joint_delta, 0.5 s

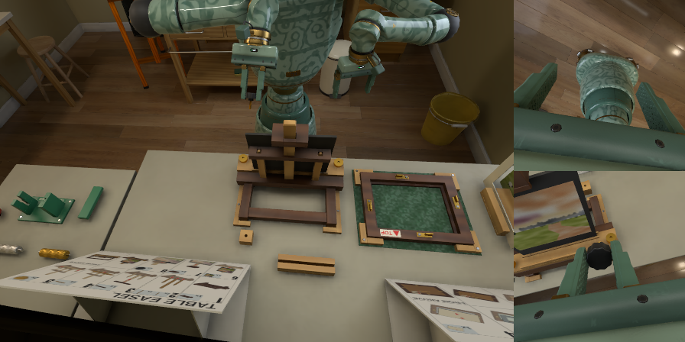R joints 117 42 -92 125 109 -126 -39, 511 -198 1104, 63 -26 -74, -32 -94 6, 28. L joints 82 38 -70 123 132 -132 130, 398 137 964, 0 0 -100, -1 -100 0, 97. Torso joints 292. Base. Camera 1097 -232 1584, -58 2 -81, 15 99 -8

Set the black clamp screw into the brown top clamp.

R444404466482245479552472 B500500500
